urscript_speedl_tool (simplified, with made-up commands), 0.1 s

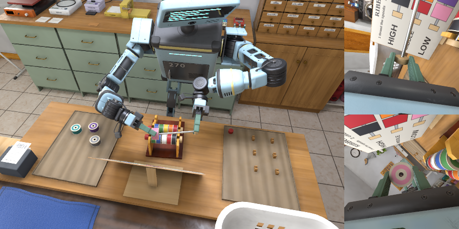R -80 750 594, 87 29 -41, 0 82 57, 51. L 100 741 605, -15 40 -90, -1 91 41, 30. Base. Camera 955, 0 73 68, 100 0 0

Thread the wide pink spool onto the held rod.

right: speedl(in_tool([0.000, 0.000, 0.000, 0.00, 0.00, 0.00]), a=5)
right: rq_move(160)
left: speedl(in_tool([0.110, 0.002, 0.017, 0.00, 0.00, 0.00]), a=5)
left: rq_move(255)
set_base([0.000, 0.000, 0.00])
